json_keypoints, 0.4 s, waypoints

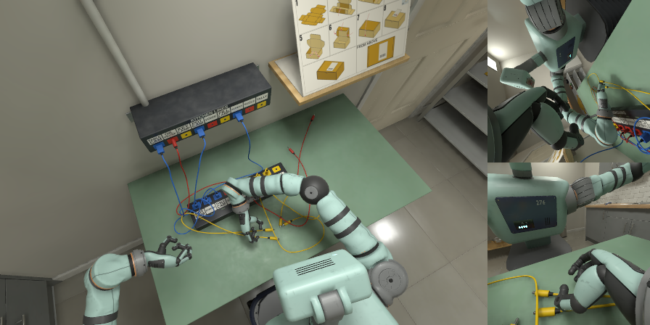R 417 15 861, -53 -52 -67, -70 72 0, 12, tips 14 22 90, 14 57 91, 5 36 63. L 459 255 1076, 56 -65 -51, 76 65 0, 15, tips 14 -20 91, 14 -59 92, 5 -37 63. Base. Camera 256 128 1806, 43 -17 -88, -43 -90 -3
{"right": {"points": [480.4, 78.2, 941.1, 427.9, 4.0, 861.1, 405.4, 27.0, 861.0], "thumb": [14.2, 21.9, 90.2], "index": [14.2, 57.2, 91.2], "middle": [5.0, 36.3, 62.7]}, "left": {"points": [392.1, 333.2, 1136.5, 472.8, 266.1, 1075.7, 446.0, 243.2, 1075.6], "thumb": [13.9, -20.1, 90.7], "index": [13.9, -59.4, 91.6], "middle": [5.4, -36.5, 62.5]}, "base": [0.0, 0.0, 0.000]}

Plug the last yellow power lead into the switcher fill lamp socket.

{"right": {"points": [446.2, 72.2, 911.6, 408.2, -10.1, 831.4, 381.7, 8.4, 831.5], "thumb": [14.2, 21.8, 90.2], "index": [13.8, 57.2, 91.2], "middle": [5.0, 36.4, 62.9]}, "left": {"points": [392.0, 333.3, 1136.5, 473.0, 266.4, 1075.7, 445.7, 243.1, 1075.5], "thumb": [14.0, -19.3, 90.0], "index": [14.2, -59.6, 92.1], "middle": [5.4, -36.5, 62.7]}}
